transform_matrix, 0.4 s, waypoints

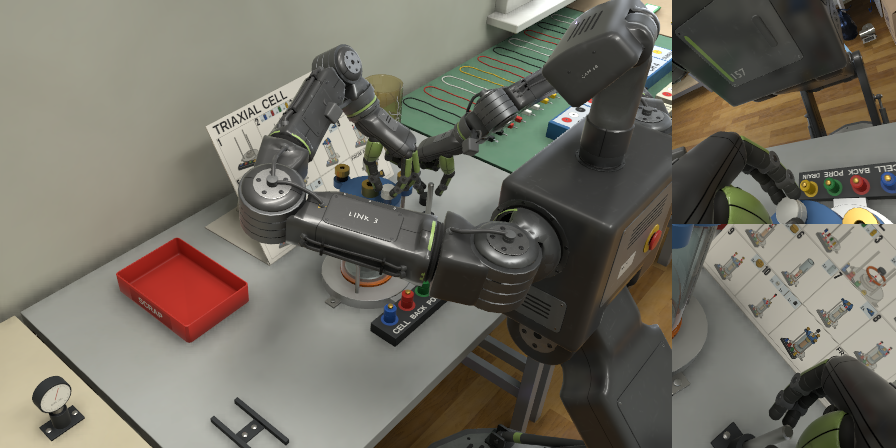R 388 -131 103, 0 0 -100, 94 34 0, 21, tips 15 29 124, 24 65 126, 7 65 125, -10 40 66, -22 39 59. L 338 80 240, 1 5 -100, 89 45 3, 15, tips 16 -32 124, 24 -60 125, 7 -64 125, -10 -42 56, -22 -42 51. Base. Camera -287 909 965, 53 -59 -62, -74 -67 1
right matrix: -0.337 0.942 -0.002 0.388 0.942 0.337 0.000 -0.131 0.000 -0.002 -1.000 0.103; gripper: 0.021; thumb: 0.015 0.029 0.124; index: 0.024 0.065 0.126; middle: 0.007 0.065 0.125; ring: -0.010 0.040 0.066; little: -0.022 0.039 0.059
left matrix: -0.454 0.891 0.011 0.338 0.890 0.453 0.046 0.080 0.036 0.031 -0.999 0.240; gripper: 0.015; thumb: 0.016 -0.032 0.124; index: 0.024 -0.060 0.125; middle: 0.007 -0.064 0.125; ring: -0.010 -0.042 0.056; little: -0.022 -0.042 0.051
base: 0.000 0.000 0.000

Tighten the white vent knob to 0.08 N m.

right matrix: -0.337 0.942 -0.002 0.388 0.942 0.337 0.001 -0.132 0.001 -0.001 -1.000 0.103; gripper: 0.020; index: 0.024 0.065 0.125; little: -0.021 0.039 0.060
left matrix: 0.309 0.951 0.007 0.340 0.950 -0.309 0.039 0.079 0.039 -0.005 -0.999 0.240; gripper: 0.001; thumb: 0.015 -0.049 0.118; index: 0.022 -0.051 0.122; middle: 0.006 -0.054 0.121; ring: -0.010 -0.042 0.057
